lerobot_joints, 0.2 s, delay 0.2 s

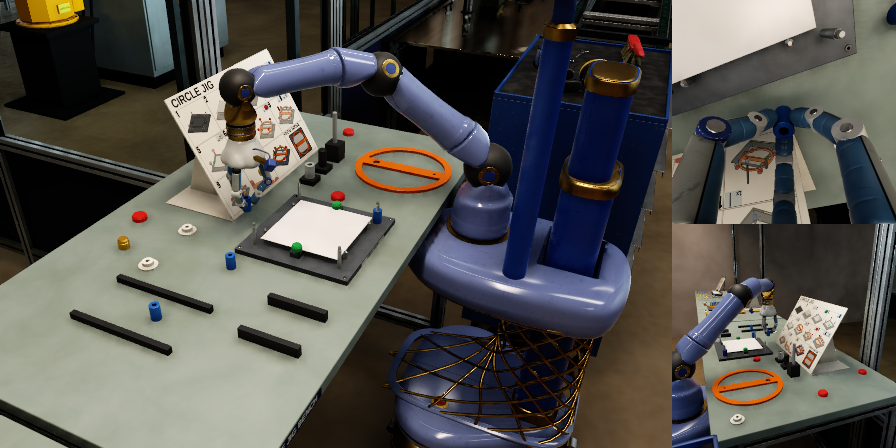R joints -17 46 48 57 -33 88 15, 496 364 74, 1 0 -100, 75 66 1, 15, tips 0 -16 146, 14 7 146, -13 8 146. Torso joints 377. Base. Camera -190 1340 747, 37 -76 -53, -90 -44 0
{"j1.pos": -17.5, "j2.pos": 45.8, "j3.pos": 48.4, "j4.pos": 57.5, "j5.pos": -32.9, "j6.pos": 88.0, "j7.pos": 15.5, "grip.pos": 10, "thumb_x.pos": 0.0, "thumb_y.pos": -15.8, "thumb_z.pos": 145.7, "index_x.pos": 13.5, "index_y.pos": 6.9, "index_z.pos": 146.5, "middle_x.pos": -12.9, "middle_y.pos": 7.8, "middle_z.pos": 146.3, "t1.pos": 376.6, "forward.pos": 0.0, "left.pos": 0.0, "turn_left.pos": 0.0}

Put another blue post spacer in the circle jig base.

{"j1.pos": -1.8, "j2.pos": 30.0, "j3.pos": 51.0, "j4.pos": 77.9, "j5.pos": -23.1, "j6.pos": 82.6, "j7.pos": 20.1, "grip.pos": 0, "thumb_x.pos": 0.0, "thumb_y.pos": -8.3, "thumb_z.pos": 142.1, "index_x.pos": 2.4, "index_y.pos": 1.4, "index_z.pos": 140.5, "middle_x.pos": -2.9, "middle_y.pos": 0.8, "middle_z.pos": 141.3, "t1.pos": 376.5, "forward.pos": 0.0, "left.pos": -0.1, "turn_left.pos": 0.0}
